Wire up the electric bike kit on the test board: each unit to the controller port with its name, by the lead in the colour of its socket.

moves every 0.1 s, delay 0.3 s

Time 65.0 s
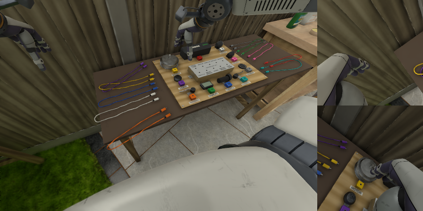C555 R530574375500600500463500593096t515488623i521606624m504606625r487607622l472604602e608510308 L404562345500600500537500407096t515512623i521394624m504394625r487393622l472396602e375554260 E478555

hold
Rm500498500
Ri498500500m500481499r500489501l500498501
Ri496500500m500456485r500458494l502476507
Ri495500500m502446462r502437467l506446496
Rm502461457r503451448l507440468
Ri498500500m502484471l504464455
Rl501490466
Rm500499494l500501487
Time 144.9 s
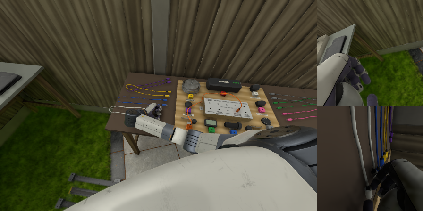C555 R505667349577564497504500600010t517529606i518564608m506544574r490540566l479539560e542628291 L361584267500600500537500407010t517471607i518435608m506457574r490460566l479460559e379585179 E478555

Ri500501501
Rt502500500
Rt501505500i500496501
hold
Ri501495500
Ri501495500
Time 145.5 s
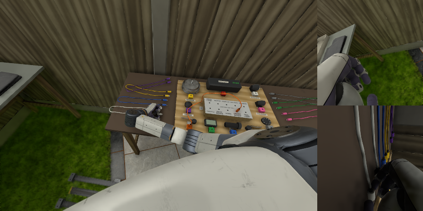C555 R505668350576564497504500600009t516529606i518564607m506544574r490540566l479539560e542628291 L361584267500600500537500407010t517471607i518435608m506457574r490460566l479460559e379585180 E478555

Rt501502500i501495500
Rt501498500i501495500
Rt500497500i500497499
Rt501509495i502489494m500500499r500500499l500500498
Rt503521488i505480486m500500497r500500497l500500497
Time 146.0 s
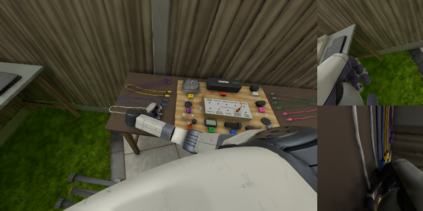C555 R505668350576564497504499600003t517534606i518561608m506544574r490540566l479539560e542628291 L361584267500600500537500407010t517471607i518435608m506457574r490460566l479460559e379585179 E478555

Rt504528481i506475480m500500497
R501501498m500500497r500500497l501501497
R501498499i506474479m500500497r500500497
R501493499m500500497r500500497l501501498
R501488500t504525481i506474480m500500497r500500497l500500498
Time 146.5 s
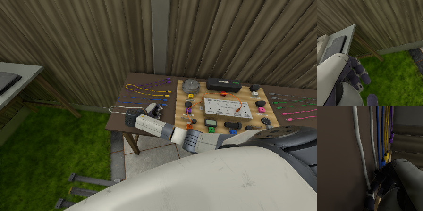C555 R505668350576564497504499600001t517535606i518559607m507544571r490540564l479539557e542628291 L361584267500600500537500407010t517471607i518435608m506457574r490460566l479460559e379585179 E478555

R500483500t504522485i505477484m500500497l500500498
R500481500t503518488i504481487m500500497r500501497l500500498
R499484500t501514491i503485490m500500497l500501498
R500492500t501513492i503486491m500500497r500501497l500501498
Rm500501498
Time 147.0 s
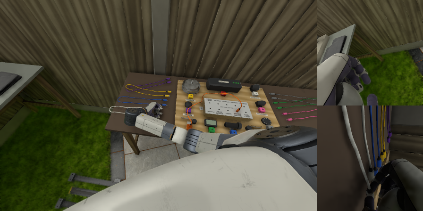C555 R505664349577564497504500600001t518536606i518559608m507544567r490540559l479540554e543628292 L361584267500600500537500407010t517471607i518435608m506457574r490460566l479460559e379585179 E478555

hold
Rr499502500l500501499
R500497500
R503486501499498504500
R508471502497497509500
R513456503495495514500e520503498
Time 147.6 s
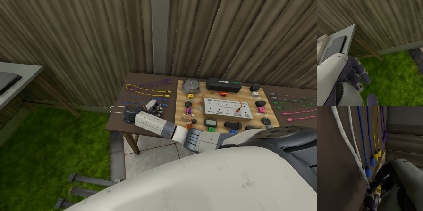C555 R505660349577564497504500600001t518535606i519558608m507545563r490541556l478541551e543627293 L361584267500600500537500407010t517471607i518435608m506457574r490460566l479460559e379585179 E478555

R517448503494495517500t501514491i503485490e516504493
R522450504494494518500t501517489i503483488e517503494
R526458506494494518500t502520486i504480486
R531469508494494518500t503523484i505478483
R535476509494494519500t503525482i505476481
